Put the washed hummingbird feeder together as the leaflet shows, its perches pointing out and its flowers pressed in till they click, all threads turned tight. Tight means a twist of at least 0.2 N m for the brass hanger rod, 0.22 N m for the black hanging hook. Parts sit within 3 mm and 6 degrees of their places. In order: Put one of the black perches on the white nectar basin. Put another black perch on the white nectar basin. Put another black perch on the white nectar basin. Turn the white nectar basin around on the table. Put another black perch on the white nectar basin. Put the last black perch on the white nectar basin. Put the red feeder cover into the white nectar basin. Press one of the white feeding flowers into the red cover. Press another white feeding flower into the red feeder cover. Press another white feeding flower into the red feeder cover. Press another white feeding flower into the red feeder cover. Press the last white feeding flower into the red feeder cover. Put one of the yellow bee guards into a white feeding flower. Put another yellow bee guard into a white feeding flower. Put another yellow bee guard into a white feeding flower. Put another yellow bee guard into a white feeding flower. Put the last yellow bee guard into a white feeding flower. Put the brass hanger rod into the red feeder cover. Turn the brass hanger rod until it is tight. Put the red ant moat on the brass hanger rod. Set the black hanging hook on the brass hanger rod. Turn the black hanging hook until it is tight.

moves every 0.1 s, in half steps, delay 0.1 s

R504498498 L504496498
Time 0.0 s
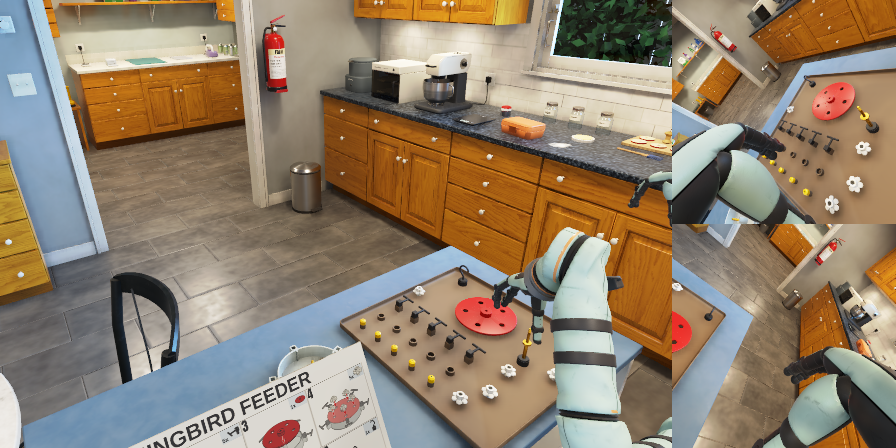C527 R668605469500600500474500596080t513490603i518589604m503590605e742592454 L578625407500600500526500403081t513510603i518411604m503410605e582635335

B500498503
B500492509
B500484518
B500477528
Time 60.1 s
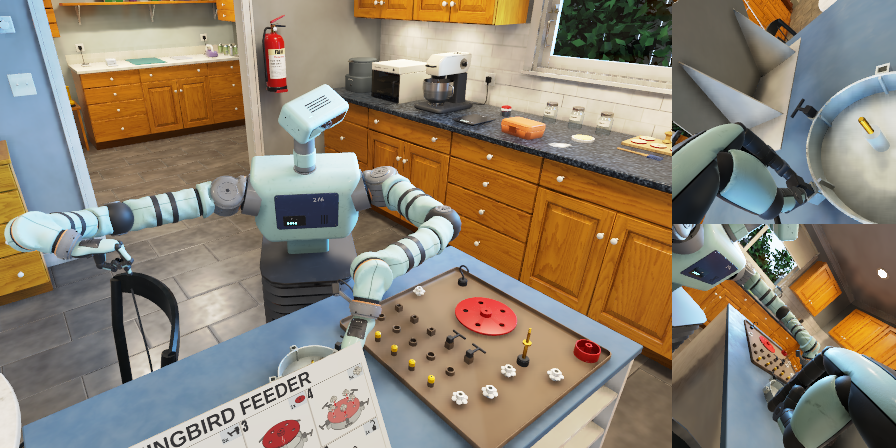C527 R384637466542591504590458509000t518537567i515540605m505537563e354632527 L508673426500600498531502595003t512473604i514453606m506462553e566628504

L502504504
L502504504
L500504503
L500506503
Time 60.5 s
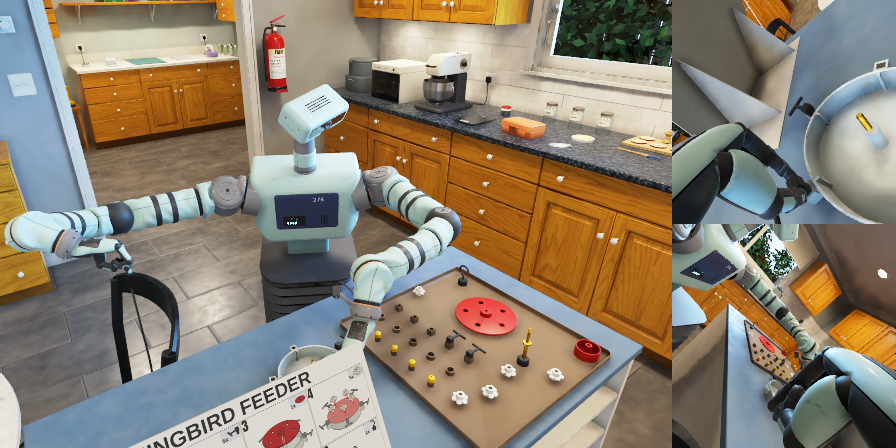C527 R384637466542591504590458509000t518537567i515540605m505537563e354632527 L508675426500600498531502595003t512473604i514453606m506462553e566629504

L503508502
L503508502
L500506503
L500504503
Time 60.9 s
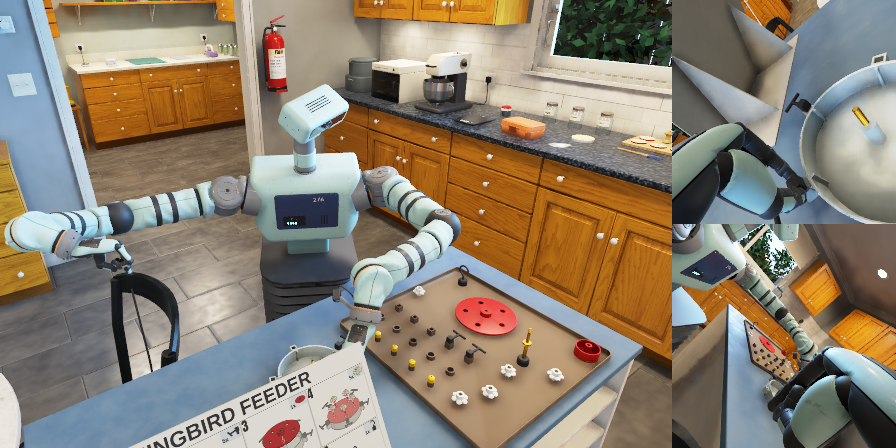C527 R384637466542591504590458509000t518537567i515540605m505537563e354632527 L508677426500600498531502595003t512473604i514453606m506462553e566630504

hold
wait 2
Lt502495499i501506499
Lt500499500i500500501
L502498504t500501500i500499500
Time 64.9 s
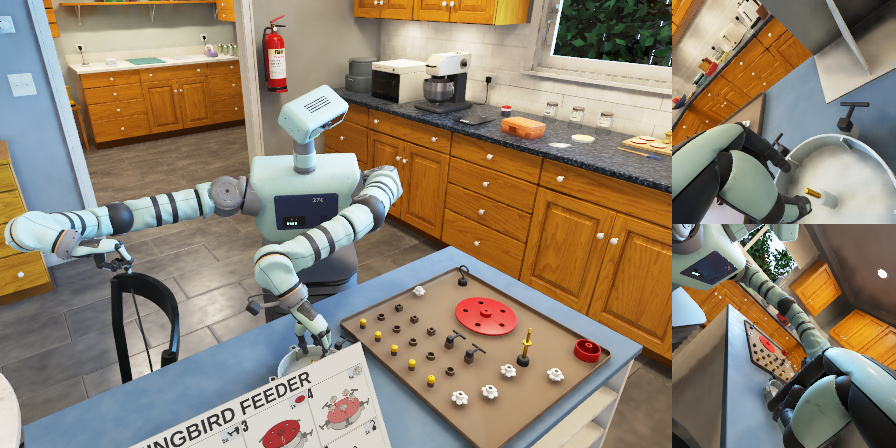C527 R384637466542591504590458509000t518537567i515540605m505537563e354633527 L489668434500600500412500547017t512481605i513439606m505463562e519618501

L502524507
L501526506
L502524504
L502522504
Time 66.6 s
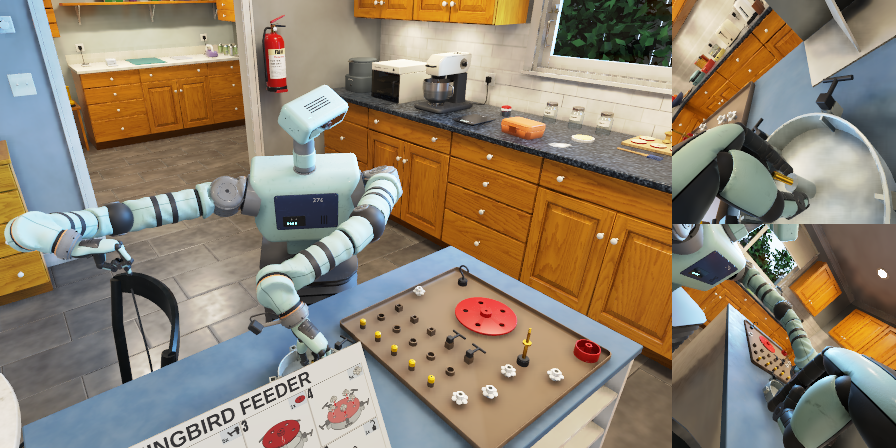C527 R384637466542591504590458509000t518537567i515540605m505537563e354633527 L488680434500600500412500547009t512476605i513446606m505463562e519624500

Li501508500
Lt500498499i501506499
Lt501493498i501507497m500500499
Lt501491498i501506497m500500497
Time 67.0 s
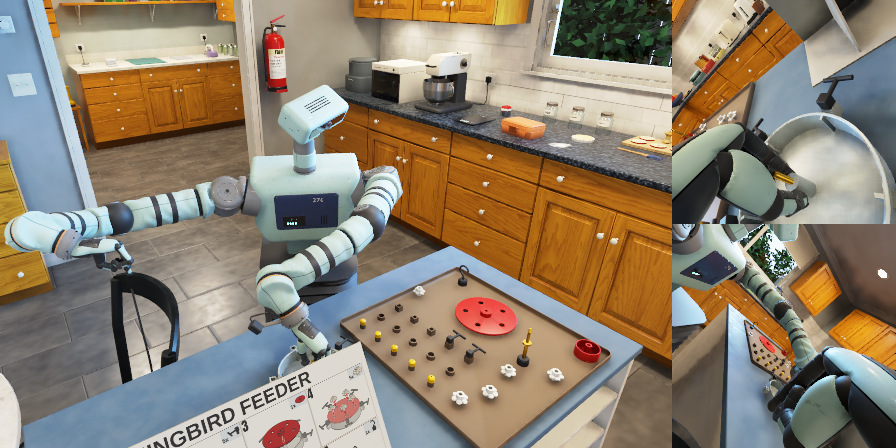C527 R384637466542591504590458509000t518537567i515540605m505537563e354633527 L489680434500600500412500547006t512476605i513452606m505463562e519624500

Lt501491498
Lt501491498i501507498m500500497
Lm500500497
hold
Li502509497m500500497
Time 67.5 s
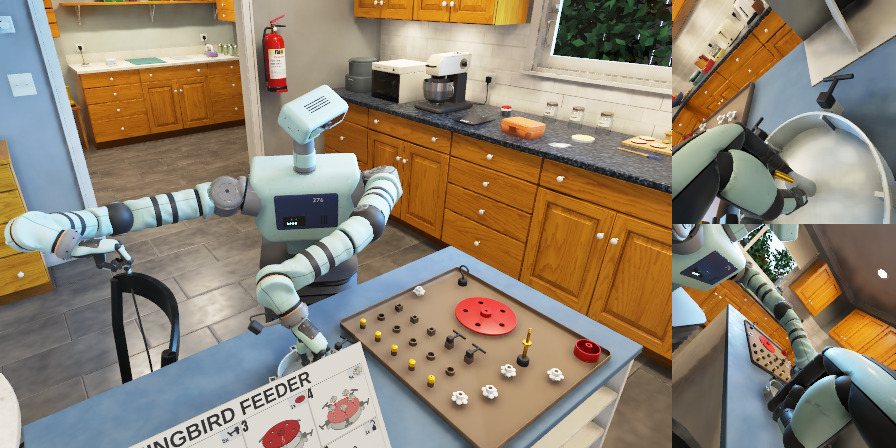C527 R384637466542591504590458509000t518537567i515540605m505537563e354633527 L488680434500600500412500547005t513474605i513451606m505463558e519624500

Lt501491498
L502496504500504500500m500500498
L503496502500528500500i501509497m500500498
L502494501500552503500t501490497m500500498
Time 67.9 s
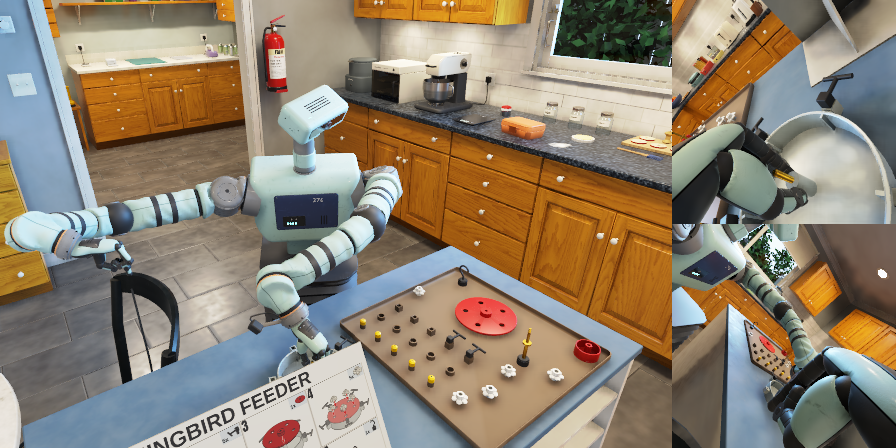C527 R384637466542590504590457509000t518537567i515540605m505537563e354633527 L488680434500600500420500560004t514474605i514451606m505463555e523624500

L503494502500564503500t500490497i501510496
L503496502500566500500t500489497m500499498e565494496
L502494501500566500500t500488497i502512496
L500494503500566500500t500487496i502513495
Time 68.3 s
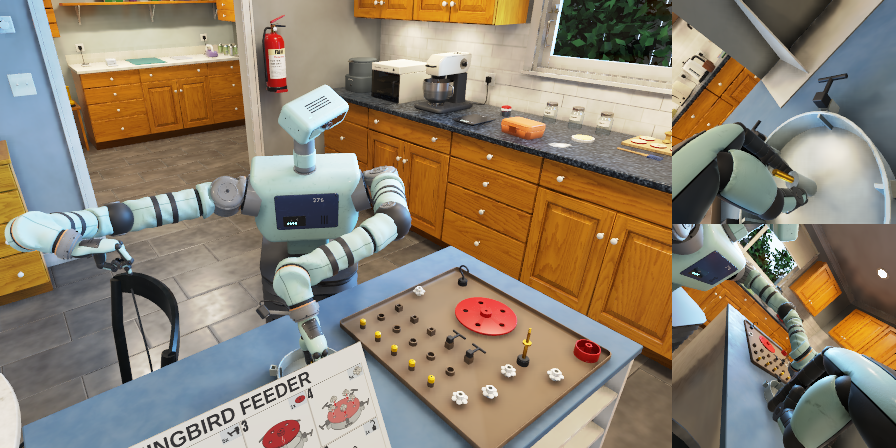C527 R384637466542591504590457509000t518537567i515540605m505537563e354632527 L488680434500600500453500588004t513474605i513451606m505462553e538622498

L500496503499564502500t501486495i503515494
L502496501499564502500
L503496502502566501500
L503496502502566501500
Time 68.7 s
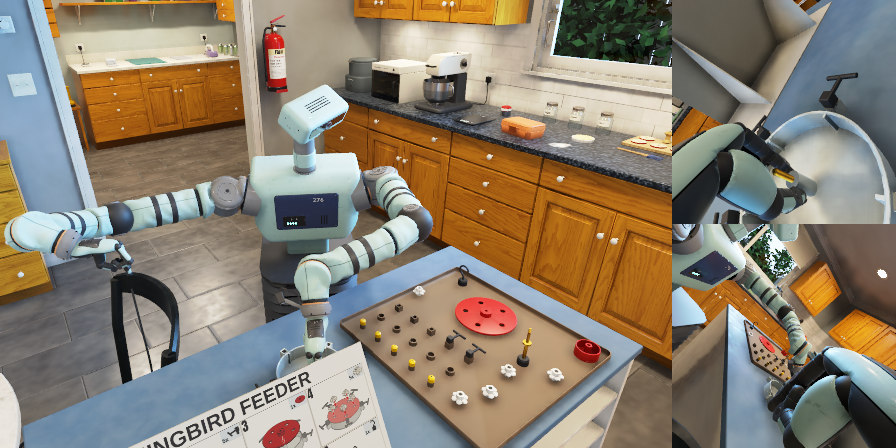C527 R384637466542591504590457509000t518537567i515540605m505537563e354632527 L488680434500600500501499600004t512473604i515452606m505462553e550625499

L502496501499566502500
L500496503499566502500
L500496503502564501500
L502496501502564501500
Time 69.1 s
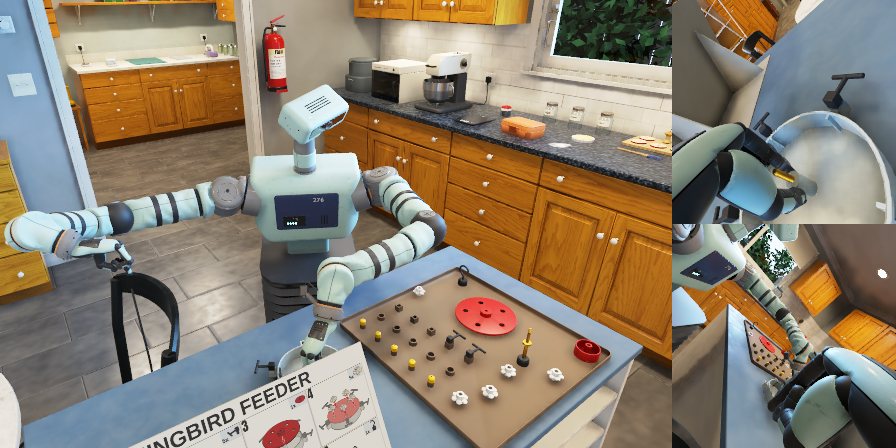C527 R384637466542591504590458509000t518537567i515540605m505537563e354632527 L488680434501600501554499584004t512473604i515452606m505462552e557630501

L502496501500566503500
L503496502499566502500t503486496i501514495
L502496504500566500500
L500496503500566500500
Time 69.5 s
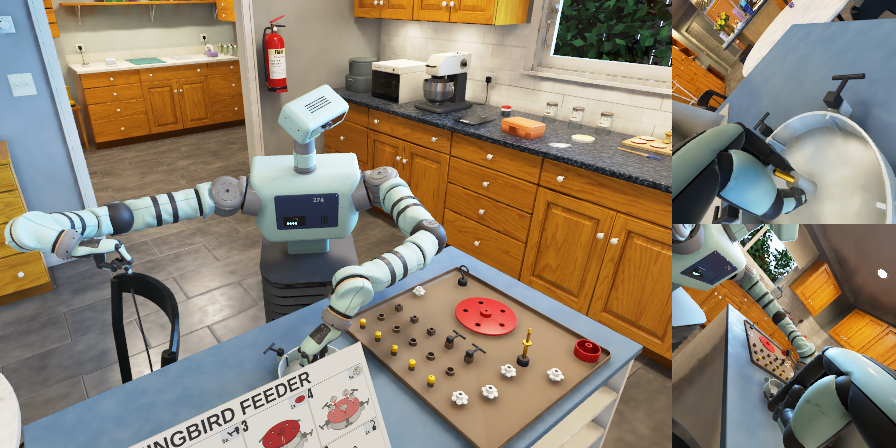C527 R384637466542591504590458509000t518537567i515540605m505537563e354632527 L488680434500600501585499553004t513473604i515452606m505462552e556637501

L499498504500564500500
L499496504500560500500
L502496504498538499500
hold
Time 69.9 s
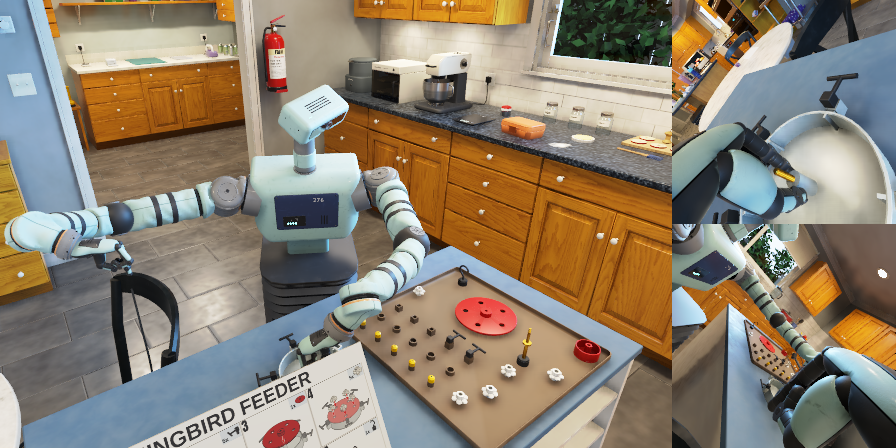C527 R384637466542591504590458509000t518537567i515540605m505537563e354632527 L488680434500600501599500514004t513473604i515452606m505462552e546639499

L504496505500502500500
hold
hold
Lt502489497i500511496
Lt501496499i500504499
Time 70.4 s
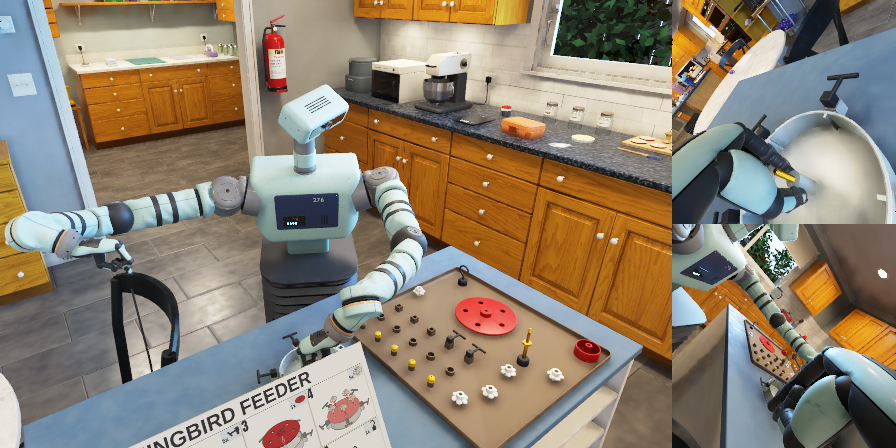C527 R384637466542591504590458509000t518537567i515540605m505537563e354632527 L488680434500600501599500513004t513473604i515452606m505462552e545639499

Lt500501500i500499500
L502494504t500501500i501499500
Lt500502500i501498500
Lt500502500i500498500
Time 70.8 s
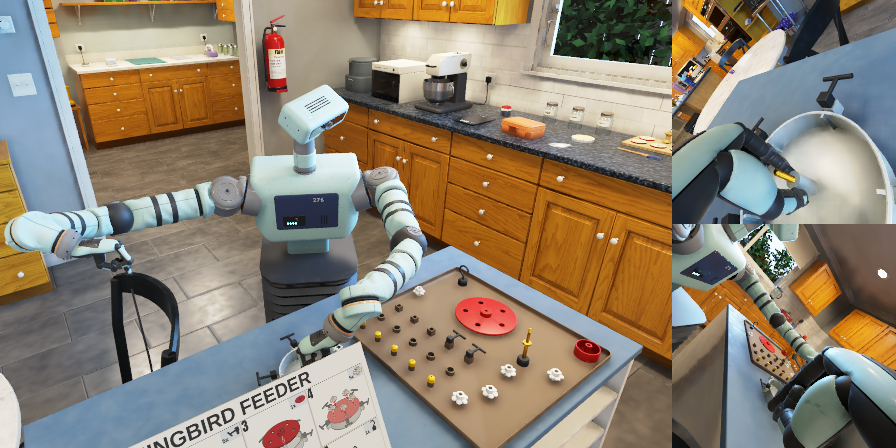C527 R384637466542591504590458509000t518537567i515540605m505537563e354632527 L488680434500600501599500514007t513475605i515450606m505462552e545639499

Lt500505500i500493500m500500502
Lt500507500i499490499m500501505
Lt500505500i499492499
Lt500502500i499496500m500500505
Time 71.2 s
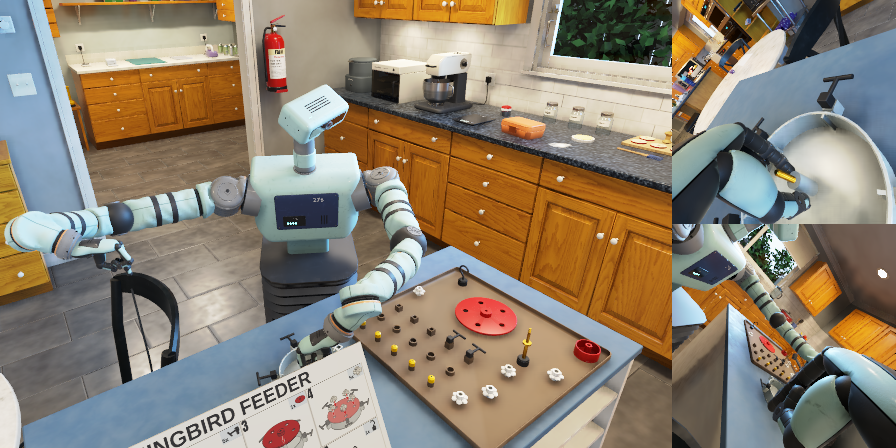C527 R384637466542591504590458509000t518537567i515540605m505537563e354632527 L488680434500600501599500514016t513481605i514442606m505463556e545639499

Li499499500m500500505
Li499500500
Lm500501503
Lm500500501
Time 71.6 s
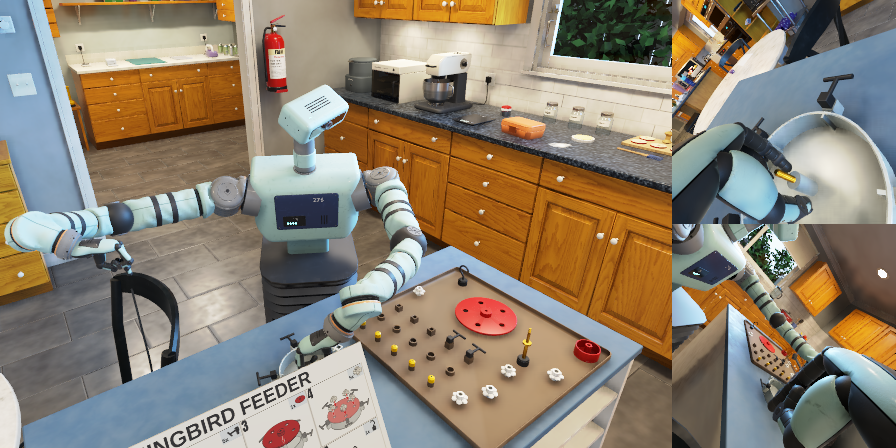C527 R384637466542591504590458509000t518537567i515540605m505537563e354632527 L488680434500600501599500514018t513482605i513440606m505463562e545639499

Lm500500501
L502496504
L502492504
L502480504
L502470504
L502464504
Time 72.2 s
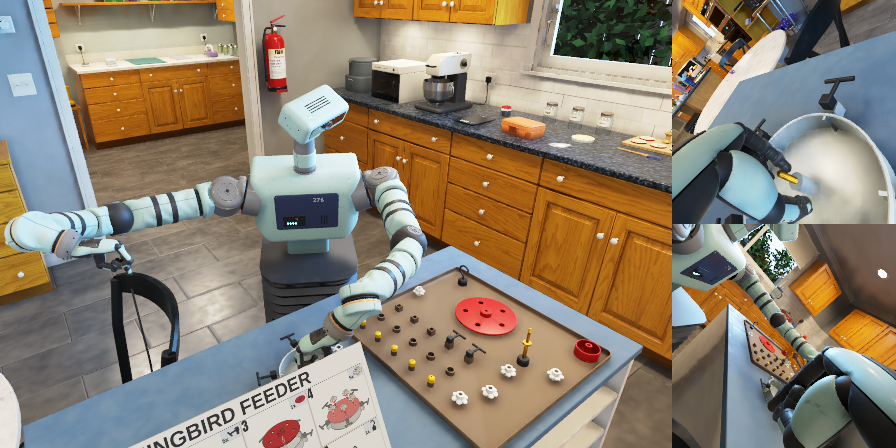C527 R384637466542591504590458509000t518537567i515540605m505537563e354632527 L488677434500600501599500514018t513482605i513440606m505463562e545637499

L502460504
L506462505500496500500
L515466506500488500500e520480503
L530474513500478500500
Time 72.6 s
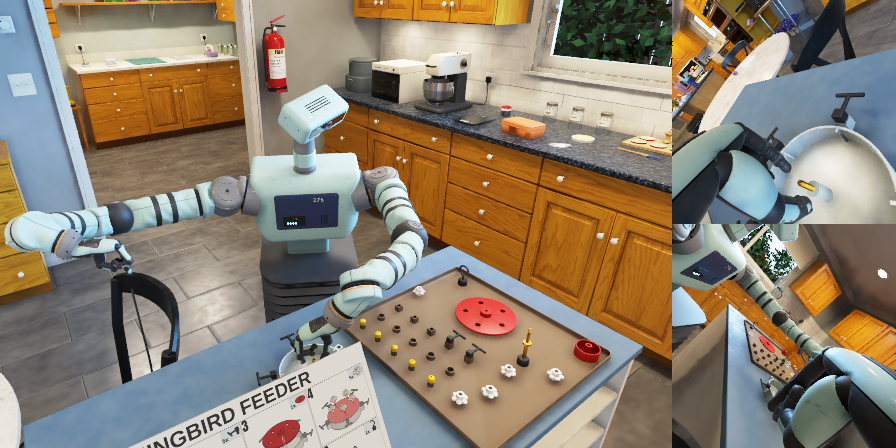C527 R384637466542591504590457509000t518537567i515540605m505537563e354632527 L488670434500600501599500516018t513482605i513440606m505463562e548633499

L545482516500468500500
L553488519499464502500
L553492519499464502500
L552494517500464500500
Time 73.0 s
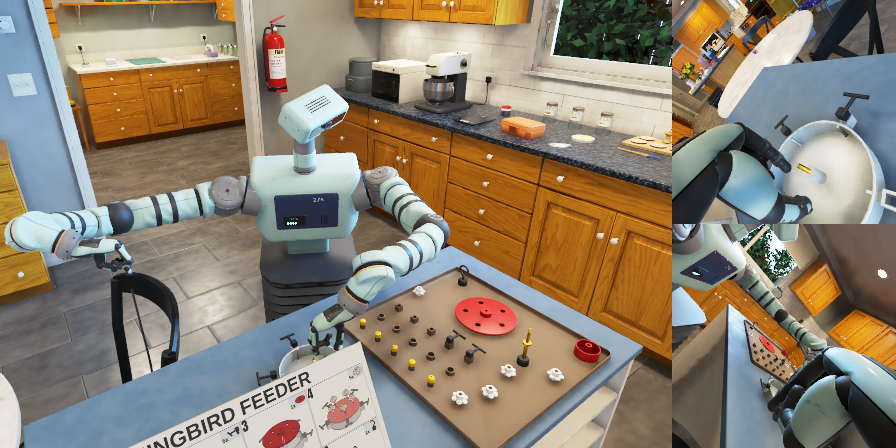C527 R384637466542591504590457509000t518537567i515540605m505537563e354632527 L498667437500600500592500540018t513482605i513440606m505463562e565631504

L552494517502464501500
L551496518502464501500
L552496517500462500500
L552496517500462500500
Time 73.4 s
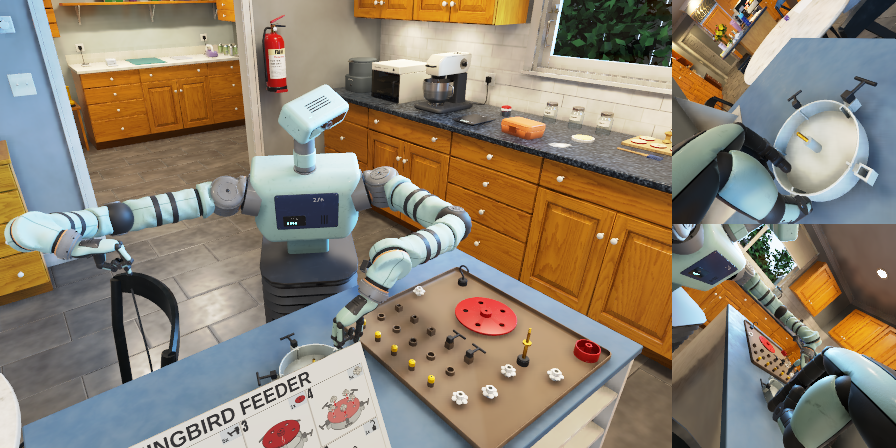C527 R384637466542590504590457509000t518537567i515540605m505537563e354632527 L509666441500600500577500564018t513482605i513440606m505463562e578628510

L554496518501464498500
L552496517501464498500
L551498518500464500500
L551498518502464501500
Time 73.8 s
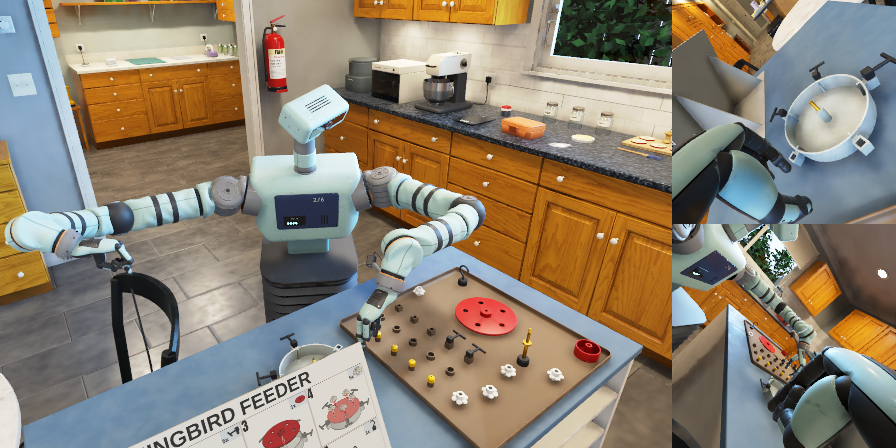C527 R384637466542590504590457509000t518537567i515540605m505537563e354632527 L521666444501600500555500583018t513482605i513440606m505463562e587624517

L552496517502464501500e524480525
L552496517500464500500
L551498518500464500500
L552498517501462498500
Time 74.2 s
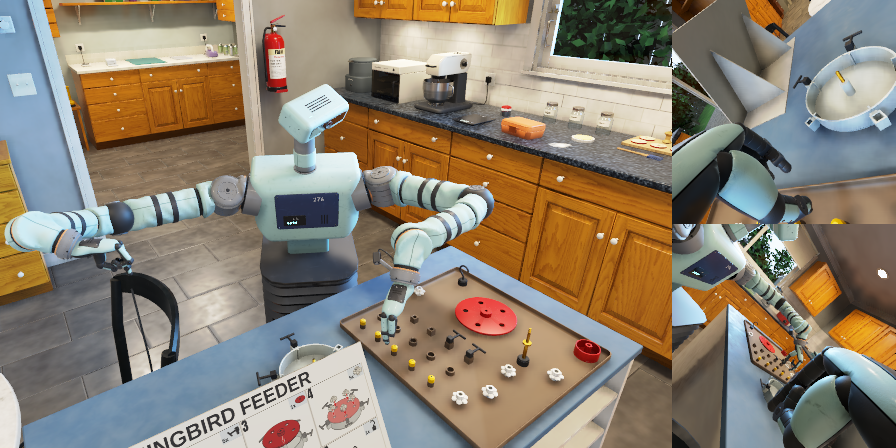C527 R384637466542591504590457509000t518537567i515540605m505537563e354632527 L532666448500600500530500595018t513482605i513440606m505463562e593620524

L552498517501462498500
L552498517500464500500
L552498517500464500500
L551500518501462498500
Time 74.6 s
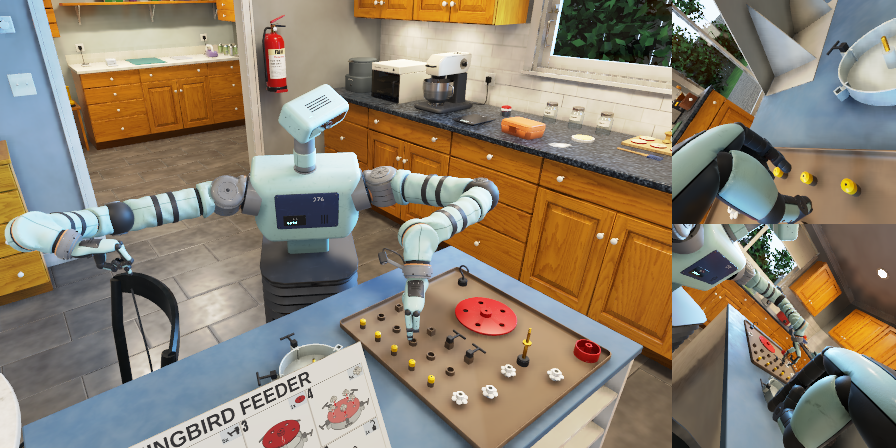C527 R384637466542591504590457509000t518537567i515540605m505537563e354632527 L543666451500600500502500600018t513482605i513440606m505463562e597618529

L552500517501462498500
L551500515500464500500
L550502517500464500500
L551504518501464498500
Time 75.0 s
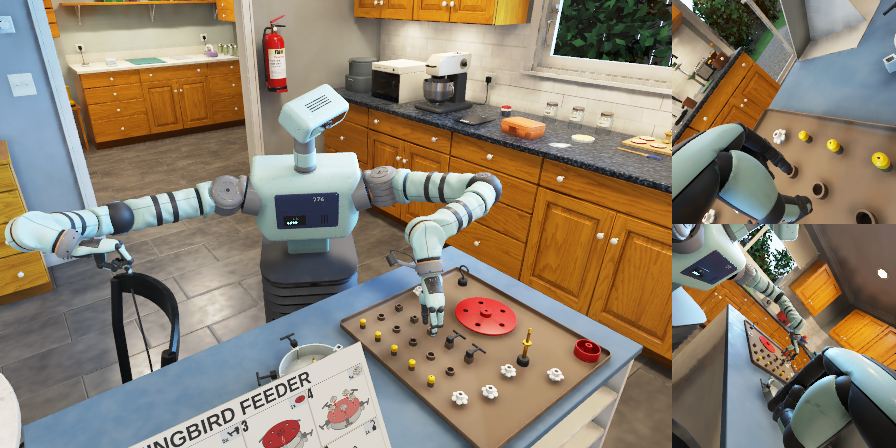C527 R384637466542591504590458509000t518537567i515540605m505537563e354632527 L555667454500600500473500596018t513482605i513440606m505463562e599616534

L550508517501464498500
L546514515500462500500
L540518513500464500500
L524514508501478498500
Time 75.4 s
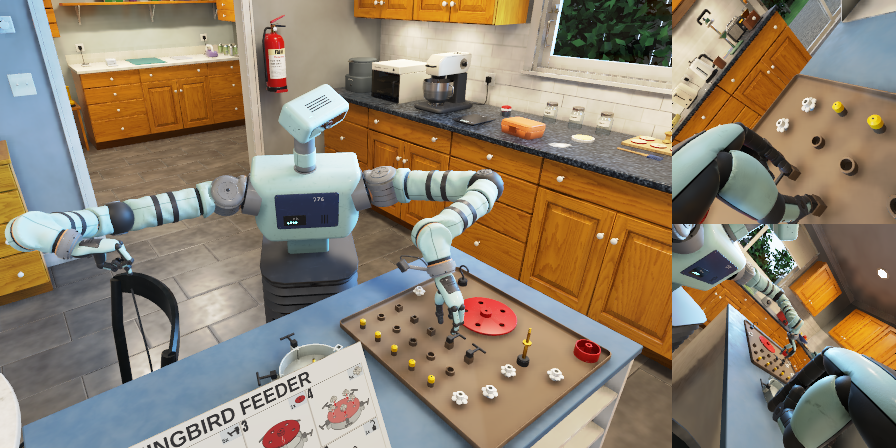C527 R384637466542591504590458509000t518537567i515540605m505537563e354632527 L565670457500600500447500585018t513482605i513440606m505463562e600616536

hold
L500498503
hold
L500496503
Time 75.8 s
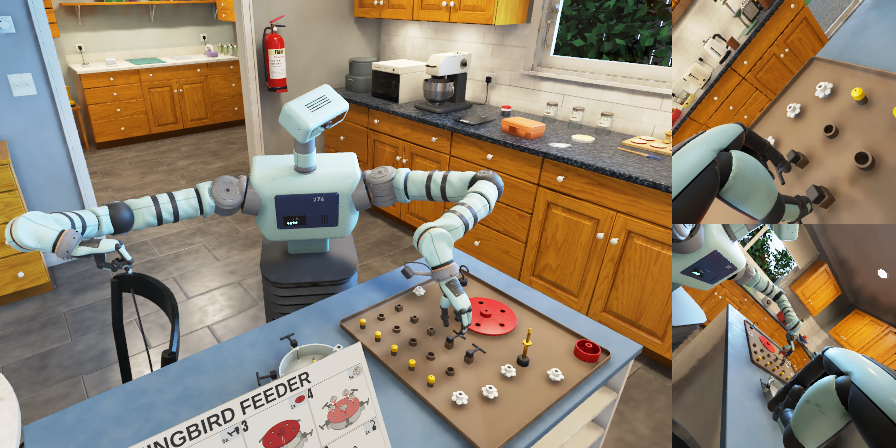C527 R384637466542591504590458509000t518537567i515540605m505537563e354632527 L567671458500600501442500581018t513482605i513440606m505463562e600616536

hold
hold
L499496502
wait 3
L500516503499500502500t500497499i500503499
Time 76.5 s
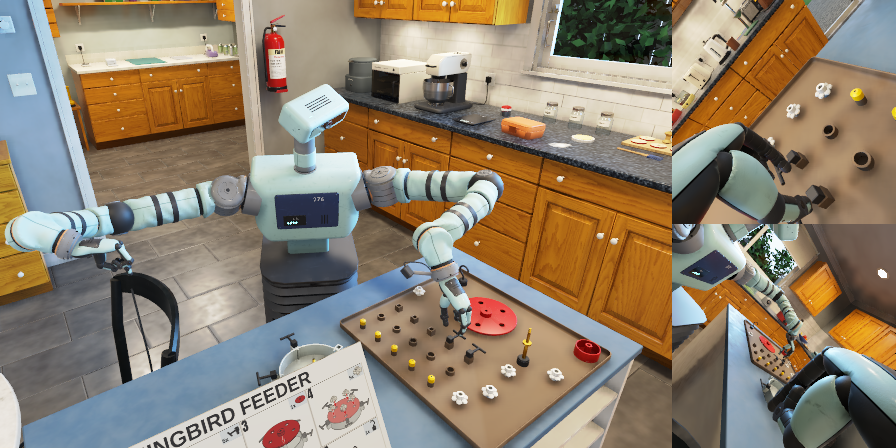C527 R384637466542591504590458509000t518537567i515540605m505537563e354632527 L567671458500600501442500581018t513482605i513440606m505463562e600616535

L502534504497500500500t500492499i500507499m500500499
L502534504t500498500i500502500m500501500
L502526504t500494499i500505499m500500499
L500514503t500502500i500498500m500500501
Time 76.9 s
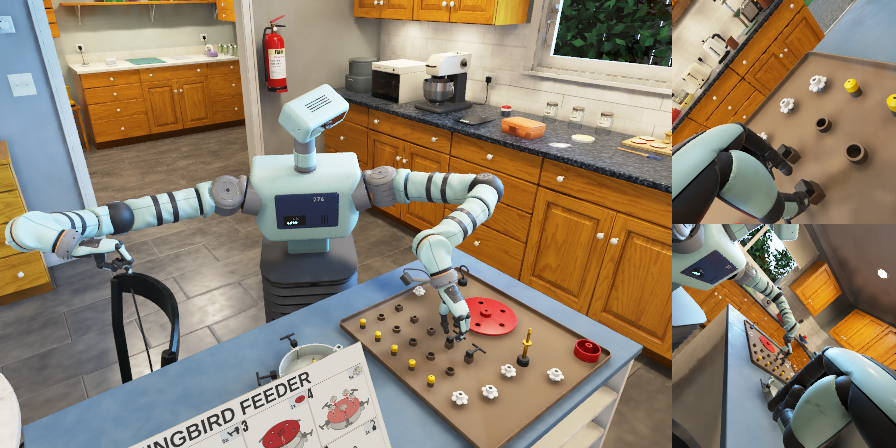C527 R384637466542591504590458509000t518537567i515540605m505537563e354632527 L567678458500600500442500582011t513477604i513444605m505464562e601619535

hold
hold
hold
Lt500498500i500501500
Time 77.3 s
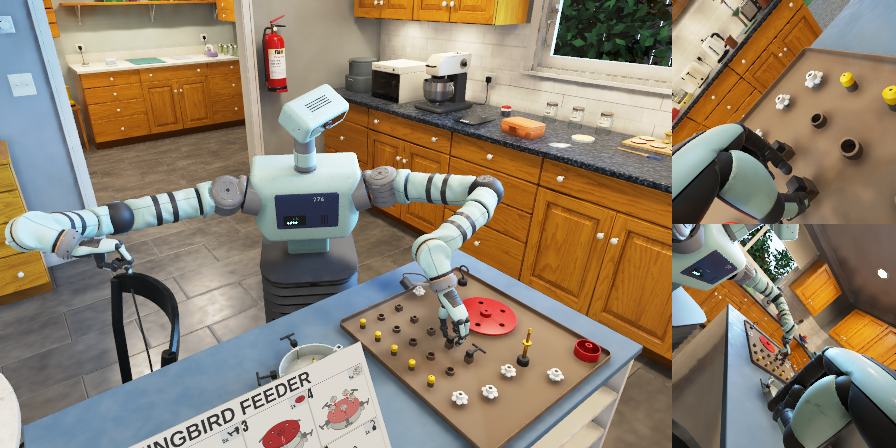C527 R384637466542591504590458509000t518537567i515540605m505537563e354632527 L567679458500600500442500582013t513478604i513442605m505464563e601620535

Lt500496500i500503500
hold
Lt500497500i500503500
Lt500497500i500503500
Li500503500
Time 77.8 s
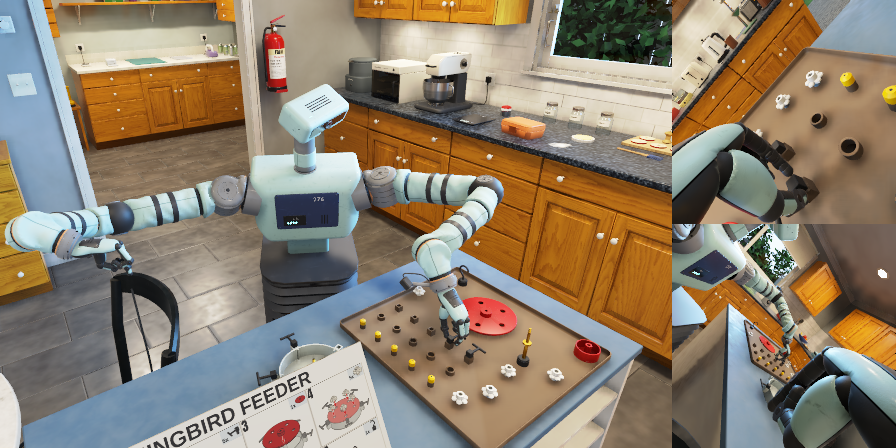C527 R384637466542591504590458509000t518537567i515540605m505537563e354632527 L567679458500600500442500582007t513475604i513446605m505464563e601620535

Lt500502500i500503500
Li500503500
Li500503500
Li500504500
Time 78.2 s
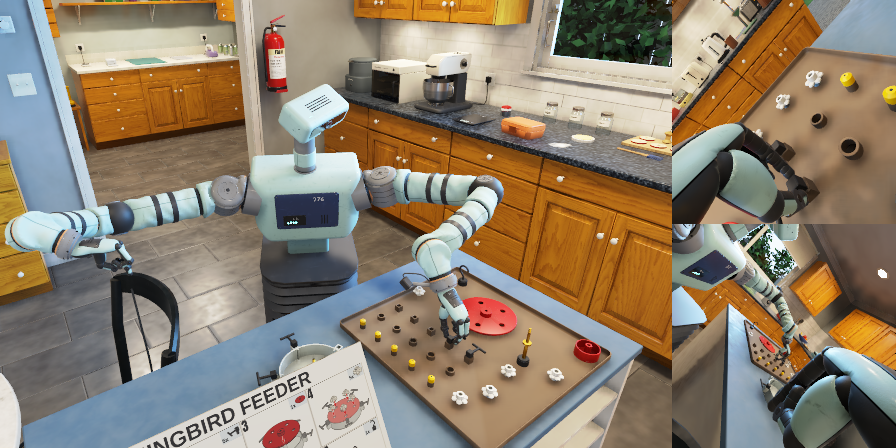C527 R384637466542591504590458509000t518537567i515540605m505537563e354632527 L567679458500600500442500581007t513476604i513449605m505464563e601620535

Li500504500
Li500504500
Li501504500
Lt500499500i500502500
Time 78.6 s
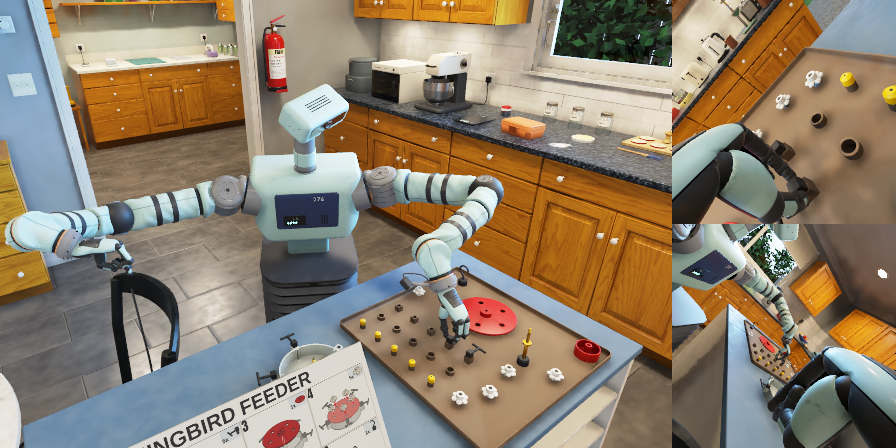C527 R384637466542591504590458509000t518537567i515540605m505537563e354632527 L567679458500600500442500582006t513477604i513453606m505464563e601620535

Lt500495499i501504498m500500499
Lt500491498i501507497m500500497
Li501507497
Lt501491498i501507497m500500497
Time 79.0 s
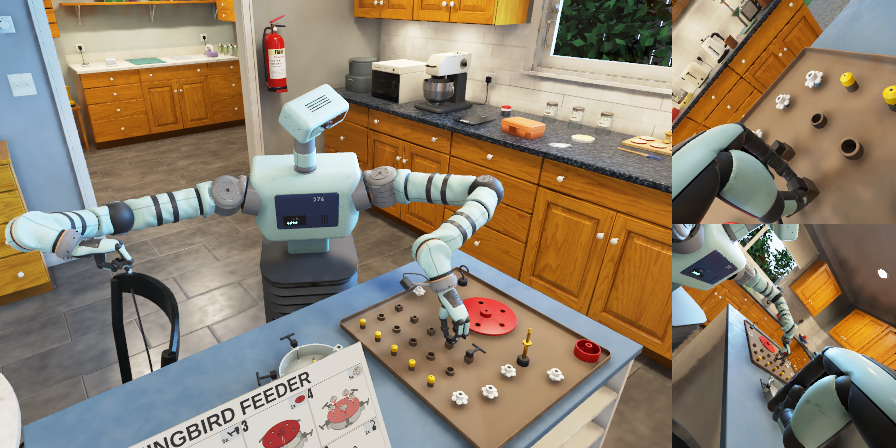C527 R384637466542591504590458509000t518537567i515540605m505537563e354632527 L567679458500600500442500581004t513475604i514454605m505463559e601620535

Lt501492498m500500497
hold
Lm500500497
L502496501
L502482501
L499468502m500500498
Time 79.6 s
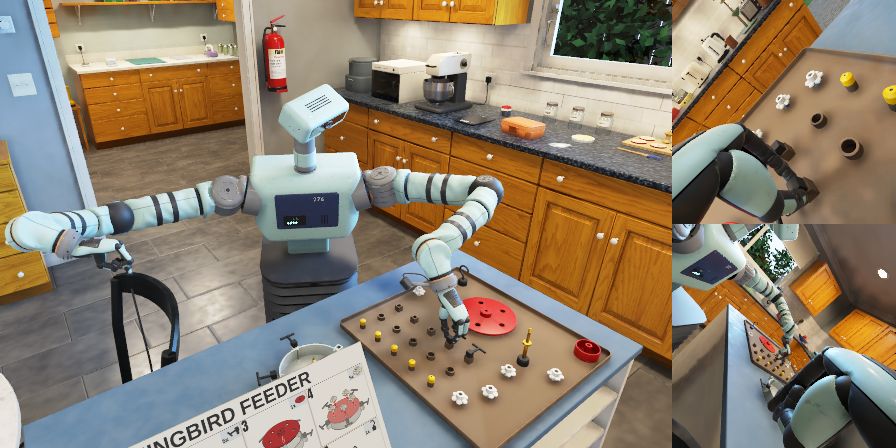C527 R384637466542591504590458509000t518537567i515540605m505537563e354632527 L567678458500600500442500582004t513475604i514454605m505463556e601619535

L492462501
L477460500500496500500e488480486
L450464497500492500500i501507498m500499498
L420470493500490500500
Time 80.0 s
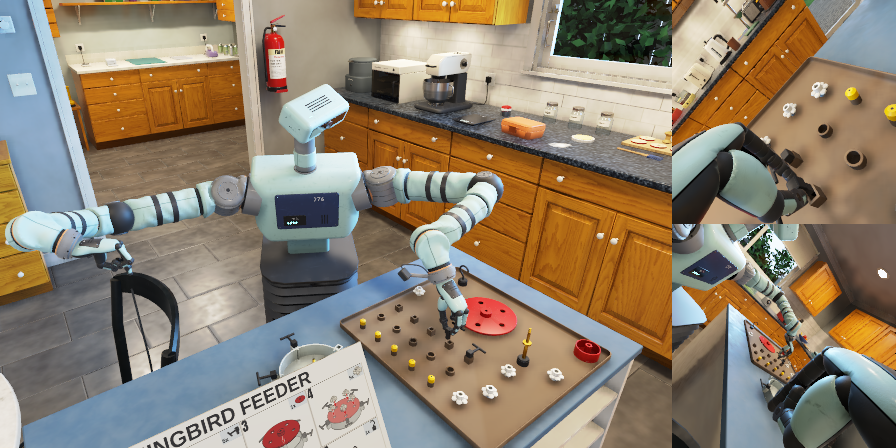C527 R385637466542591504590458509000t518537567i515540605m505537563e354633527 L561670458500600500440500580004t513475604i514454605m505463554e598615532

L404478491500488500500
L399484492500488500500
L396490492502488501500
L396494492500488503500
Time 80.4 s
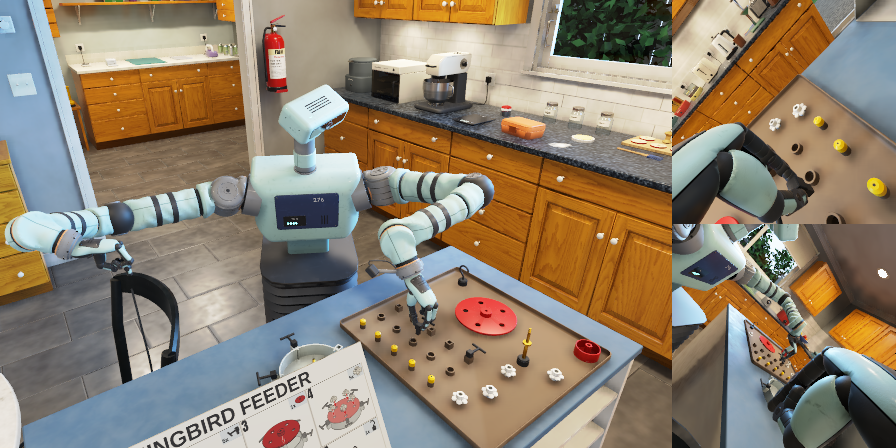C527 R384637466542591504590458509000t518537567i515540605m505537563e354632527 L542667455500600500433500575004t513475604i514454605m505462553e583612517

L397494491499488502500
L399496492500488500500
L399498492500488500500
L402502492499490502500
